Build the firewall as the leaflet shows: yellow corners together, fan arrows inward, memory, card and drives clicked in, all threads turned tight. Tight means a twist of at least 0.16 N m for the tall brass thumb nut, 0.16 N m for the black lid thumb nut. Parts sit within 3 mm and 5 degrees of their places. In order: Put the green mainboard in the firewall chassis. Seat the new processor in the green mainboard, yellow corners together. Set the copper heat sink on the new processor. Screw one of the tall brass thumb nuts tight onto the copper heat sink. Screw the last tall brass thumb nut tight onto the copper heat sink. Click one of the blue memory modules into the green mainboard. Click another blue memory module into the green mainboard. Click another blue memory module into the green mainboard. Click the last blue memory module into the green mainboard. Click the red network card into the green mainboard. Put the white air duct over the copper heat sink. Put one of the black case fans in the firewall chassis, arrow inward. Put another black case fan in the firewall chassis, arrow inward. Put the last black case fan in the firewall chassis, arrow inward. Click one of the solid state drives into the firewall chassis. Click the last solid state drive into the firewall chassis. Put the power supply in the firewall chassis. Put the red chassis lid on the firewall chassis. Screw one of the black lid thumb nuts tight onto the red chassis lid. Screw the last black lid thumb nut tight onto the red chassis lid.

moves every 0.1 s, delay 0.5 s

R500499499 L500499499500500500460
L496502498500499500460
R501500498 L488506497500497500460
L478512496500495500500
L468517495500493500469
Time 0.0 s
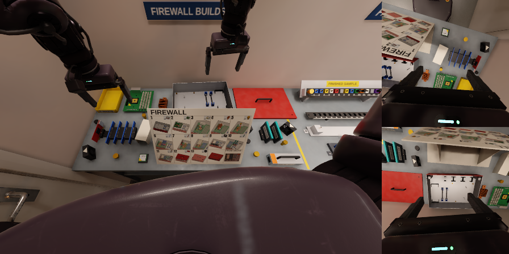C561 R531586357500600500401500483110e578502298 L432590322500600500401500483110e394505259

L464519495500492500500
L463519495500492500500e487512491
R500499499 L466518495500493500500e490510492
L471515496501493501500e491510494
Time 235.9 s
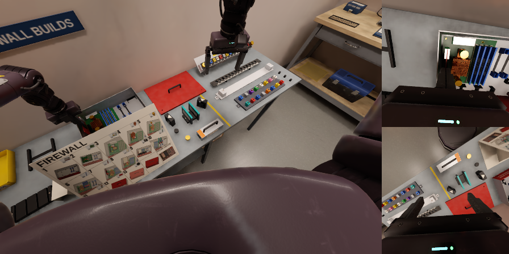C561 R531585357500600500401500483110e578502298 L361646332500600500579500561001e382548265

hold
L502500500
L502502501500499501500
L502505500
L502507499
L501508497
L501507496
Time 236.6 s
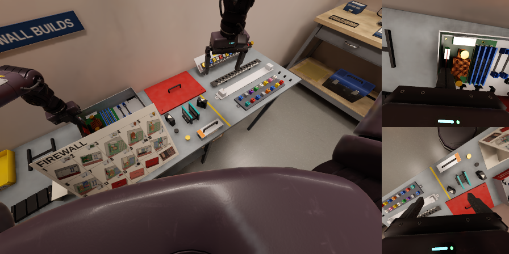C561 R531585357500600500401500483110e578502298 L361646332500600500579500561001e382549265

L501507496
hold
hold
L501511496
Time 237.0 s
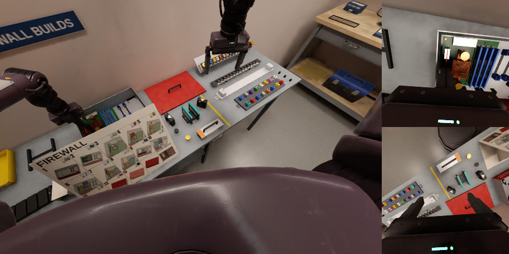C561 R531585357500600500401500483110e578502298 L361649332500600500579500562001e382550266

L501516494
L501520493
L501523492
L501522492
L501520492
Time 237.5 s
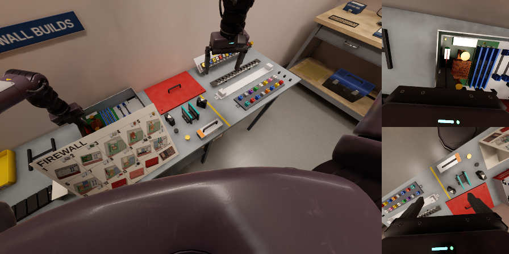C561 R531585357500600500401500483110e577502299 L360649333499600501579500562001e382551266

L500512494
L500504497
L500499498
L500495500
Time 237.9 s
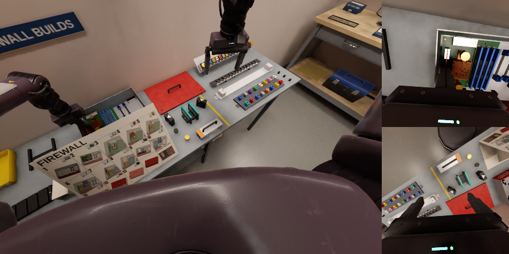C561 R530585358500600500401500483110e576503300 L360651333499600502578500562001e381552267

L500494500
L500494500
hold
hold
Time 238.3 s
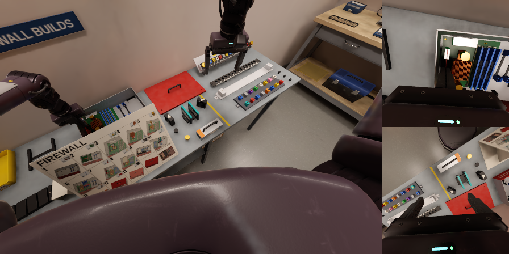C561 R531585358500600500401500483110e577502299 L361650333499600500579501562001e382551267

L500496499
L501498499500500500511
L501499499
hold
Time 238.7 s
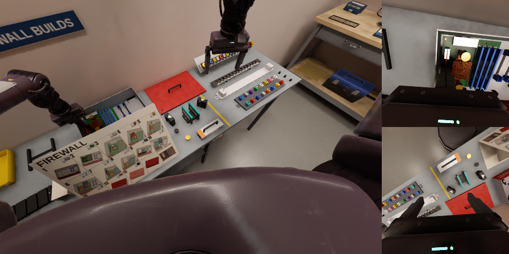C561 R531585357500600500401500483110e578502298 L361650332499600500579501562001e383551266

hold
hold
hold
L502497498
L502490498
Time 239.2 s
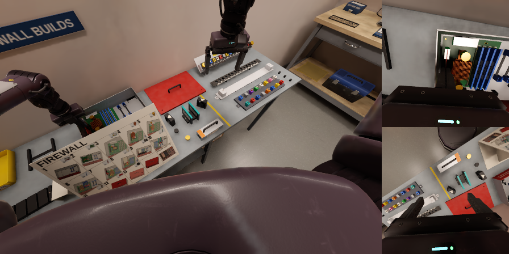C561 R531585357500600500401500483110e578502299 L361650332499600500578501562004e383551267

L501481498
L501473498
L502471498
L502477498
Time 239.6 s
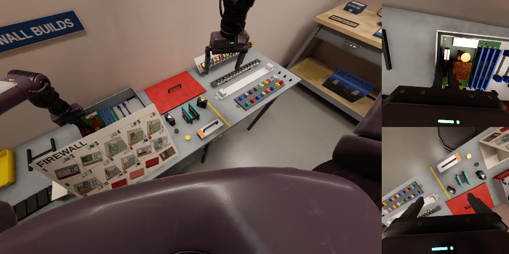C561 R531585357500600500401500483110e578502298 L361650332499600500579501562012e383551266

L501486498
L501493499
hold
hold
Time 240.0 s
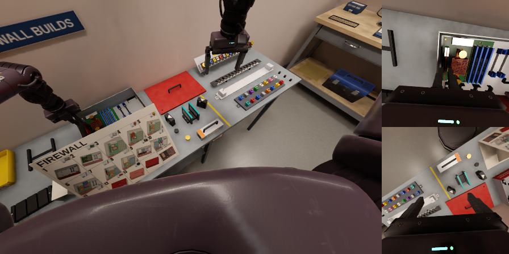C561 R531585357500600500401500483110e578502298 L361640332499600500578500562012e381546264

hold
B499500501
B492501511
B478501528
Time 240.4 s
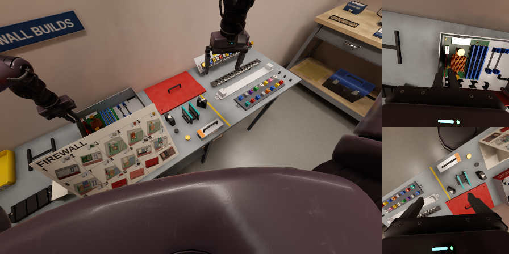C561 R531585357500600500401500483110e578502298 L361637332499600500578501562012e381545263

B465501545
B457501554
B456502555
B463502546
B476501531
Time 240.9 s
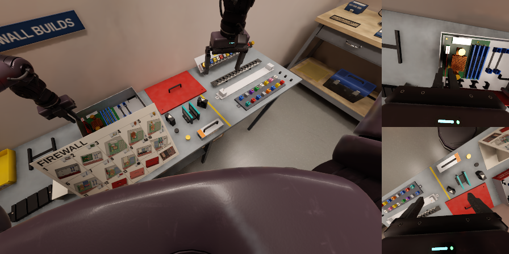C562 R531586356500600499401500483110e577502296 L361637331499600499579501562012e380545258

hold
hold
hold
L499499498500500500500
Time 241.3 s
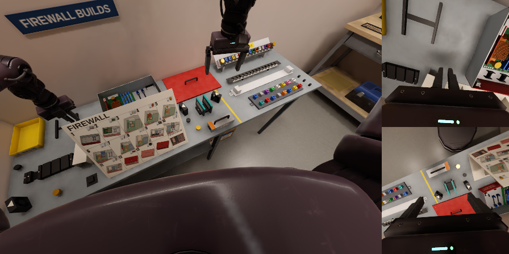C561 R531584357500600501401500483110e578502299 L361636332500600501578500562012e381545261

hold
hold
hold
hold
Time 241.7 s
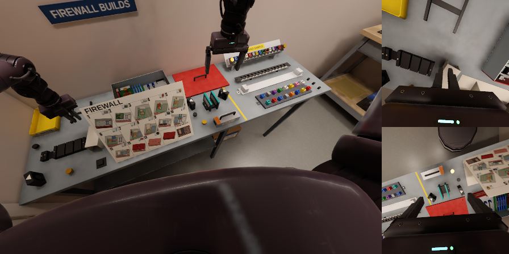C561 R531586358500600500401500483110e578503299 L361637333499600500579501562012e381545265

hold
hold
L507499490500506500540
L514498478500512500540
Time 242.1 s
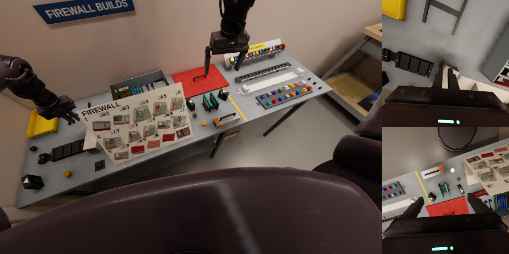C561 R531584357500600500401500483110e579502299 L361636332500600500579500562012e381545264

L521498468500519500540
L526499463500524500540
L525505466500523500540
L520512473500519499540
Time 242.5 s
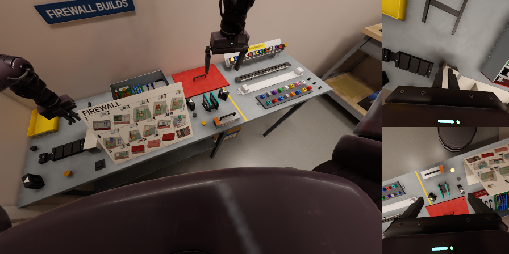C561 R531585357500600500401500483110e578502298 L361637332500600500579500561012e380544261

L513519484500511499500
L506522492499504500500
L502518497
L501511499
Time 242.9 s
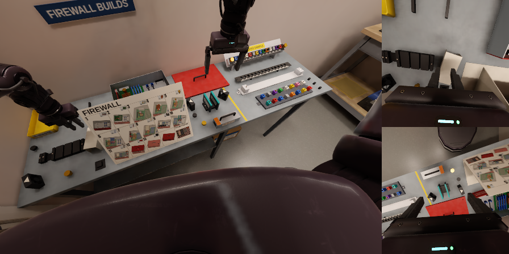C561 R531585357500600500401500483110e578502299 L370637319499600500594501534040e374544247

L501505499501500500500
hold
L501498498500500500500
hold
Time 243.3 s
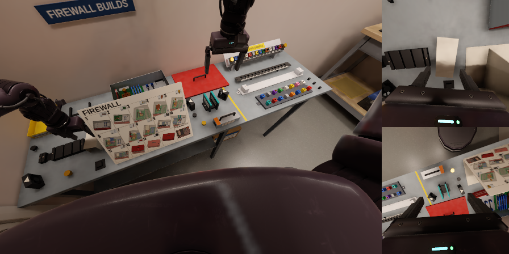C561 R531585357500600500401500483110e578502299 L375646313500600499598500520073e373547245

L502500500
L502507499
L502514497
L501517497
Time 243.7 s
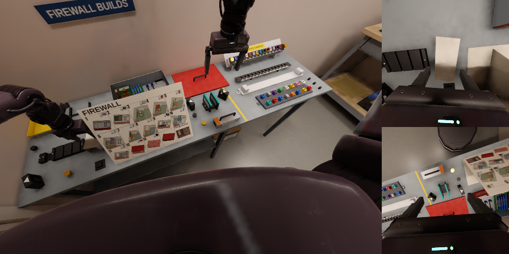C561 R531585357500600500401500483110e578502299 L375648313500600500598500520073e373547245

L501515499
L501508500
L501502499
hold
